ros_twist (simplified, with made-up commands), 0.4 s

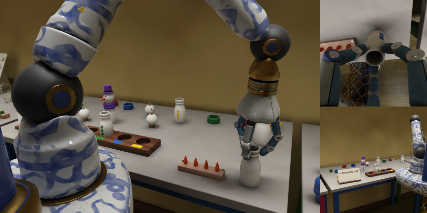R 227 -388 97, 11 5 -99, -87 -48 -12, 32, tips 0 -22 147, 22 13 147, -21 13 147. Base. Camera -333 -240 392, 94 12 -31, 11 -99 -4

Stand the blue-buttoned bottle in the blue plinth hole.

twist: {linear: {x: 0.000, y: 0.001, z: 0.037}, angular: {x: 0.00, y: 0.00, z: 0.00}}
gripper: {position: 0.014}
thumb: {thumb_x: 0.000, thumb_y: 0.044, thumb_z: -0.027}
index: {index_x: -0.062, index_y: -0.036, index_z: -0.040}
middle: {middle_x: 0.058, middle_y: -0.035, middle_z: -0.041}
cmd_vel: {linear: {x: 0.000, y: 0.000}, angular: {z: 0.000}}
